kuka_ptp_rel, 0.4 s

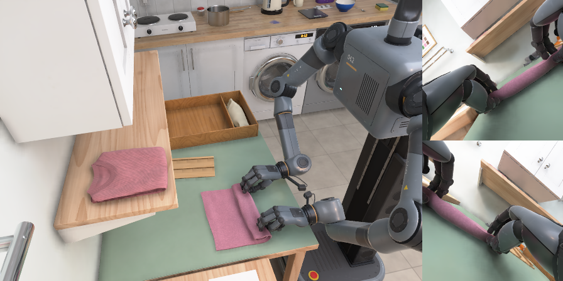R joints 32 29 -96 87 -57 -81 123, 470 20 849, 73 8 -68, 67 4 74, 3, tips 17 39 122, 25 60 124, 6 58 123, -14 43 56. L joints 39 57 -111 101 -57 -86 143, 458 181 849, 74 -1 -68, -68 -3 -74, 9, tips 17 -35 123, 25 -61 124, 6 -59 123, -14 -43 57. Torso joints 738. Base. Camera 686 715 1699, -10 -76 -64, -98 17 -5

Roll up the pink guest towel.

R: PTP_REL {A1 -2.77, A2 1.17, A3 -0.52, A4 5.14, A5 0.32, A6 -2.21, A7 -3.24}
R: GRIP(0.0)
R: SET_thumb({thumb_x 0.0, thumb_y 1.4, thumb_z 0.3})
R: SET_middle({middle_x 0.0, middle_y -1.0, middle_z 0.1})
L: PTP_REL {A1 -0.26, A2 2.05, A3 -2.42, A4 5.00, A5 0.18, A6 -1.00, A7 -1.46}
L: GRIP(0.0)
